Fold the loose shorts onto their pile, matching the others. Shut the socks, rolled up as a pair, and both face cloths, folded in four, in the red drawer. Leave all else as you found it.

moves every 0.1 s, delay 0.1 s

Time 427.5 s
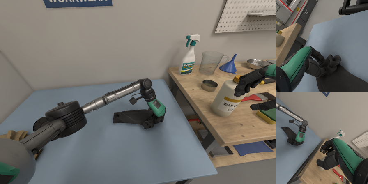C539 R573550303490596524465474590030t515524624i521569625m504569625r487570622l472572609e625529197 L518623340492599507422489562012t515474624i521446626m504447626r487451622l473447609e440569304 E514533

Li500506499m500506499
L499503500t500496500i500504499m500502499
Lt501488498i499505498m500504498
Lt502480495i499508497m501505497
Lt502475492i498511495m501507496
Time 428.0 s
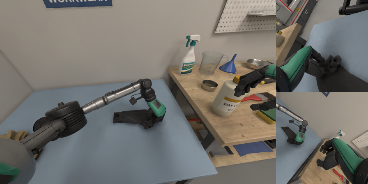C539 R573550303490596524465474590030t515524624i521569625m504569625r487570622l472572609e625529197 L518623340492599507422489562006t515471624i521451625m504451626r487452621l473451609e440569304 E514533

Lm501507496
Lt502477493
hold
Li501511496m501508497
hold
Lt502477493i500512495
Li498512495
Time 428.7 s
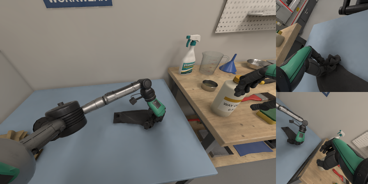C539 R573550303490596524465474590030t515524624i521569625m504569625r487570622l472572609e625529197 L518623340492599507422489562004t515470624i522451625m505452627r487452621l473451609e440569304 E514533

Lt502476493
hold
Lt502476492
Li500512495
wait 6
L499499500497499496500
L498495501494498493500
L497493502492497491500
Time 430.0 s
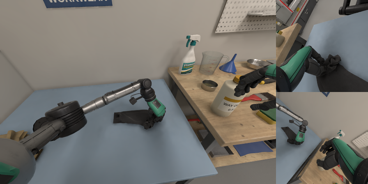C539 R573550303490596524465474590030t515524624i521569625m504569625r487570622l472572609e625529197 L518622340495600505421493561004t515470625i520451625m505451627r487452621l473451609e439570304 E514533

L498491502492497491500
L498491501492498490500
L498492501493498490500
L497493502493497491500m499508495
L497494503494496491500
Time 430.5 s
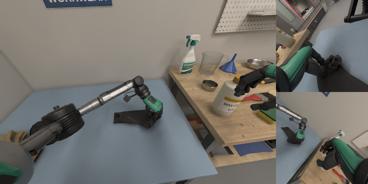C539 R573550303490596524465474590030t515524624i521569625m504569625r487570622l472572609e625529197 L517618340511599492419514557003t515469625i520450625m505451627r487452621l473451609e436572302 E514533

L496495502495494491500
L495495502495493492500
L494495502495493492500
L494495503495493491500m502507496
L493497503496493491500
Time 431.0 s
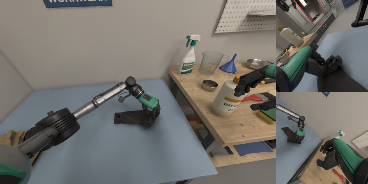C539 R573550303490596524465474590030t515524624i521569625m504569625r487570622l472572609e625529197 L516615341527595485417530547003t515469625i520450625m503452626r487452621l473451609e431576299 E514533

L492497503496493492500
L491497504495493492500
L491497503495494491500
L491498504495493491500
L491499503496494492500
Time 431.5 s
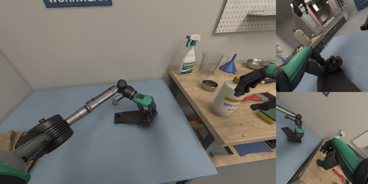C539 R573550303490597524465474590030t515524624i521569625m504569625r487570622l472572609e625529197 L512614342542589482418546535003t515468624i520450625m504451626r487452621l473451609e426579294 E514533

L494500502497496495500
hold
hold
hold
hold
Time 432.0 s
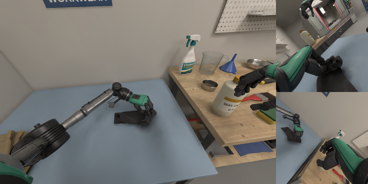C539 R573550303490597524465474590030t515524624i521569625m504569625r487570622l472572609e625529197 L511613343549585482419552529003t515468624i520450625m504451626r487452621l473451609e424581293 E514533

L496500501500497497500
L493500502499494494500
L490501503498492492500e486505489
L490501503498492492500e487505489
L490501503498492492500
L491501502498492492500
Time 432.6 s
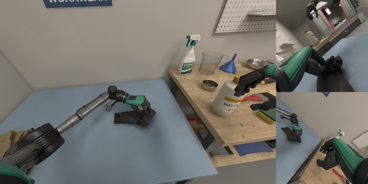C539 R573550303490597524465474590030t515524624i521569625m504569625r487570622l472572609e625529197 L507613345560579486423562518003t514468624i520450625m504451626r487452621l473451609e419583288 E514533

L490502502499492492500
L490502501499492493500
L490502501498492493500
L491502501498493493500
L491503502499494492500
